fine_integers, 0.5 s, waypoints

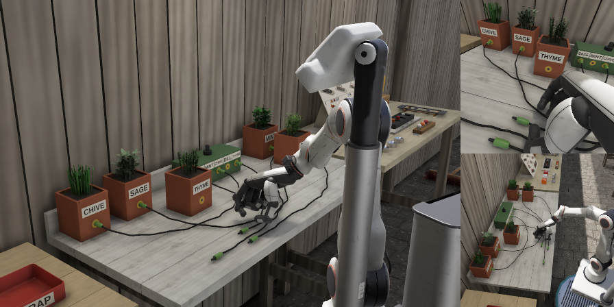R 529 -31 879, -11 44 -89, 96 26 1, 19, tips 24 38 155, 24 95 156, 9 62 105, -14 57 93, -30 55 85. Base. Camera -609 769 1573, 80 -51 -33, -54 -84 0
52872,-3070,87940,-16600,-21827,-4175,1924,2406,3803,15468,2439,9527,15645,872,6187,10519,-1423,5739,9344,-3016,5521,8459,0,0,0

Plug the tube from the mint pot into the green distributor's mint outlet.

52000,-800,84537,-16628,-21913,-4512,1253,2435,4185,15467,2461,8924,15645,868,6191,10534,-1429,5747,9341,-2978,5512,8462,-3,-1,-1
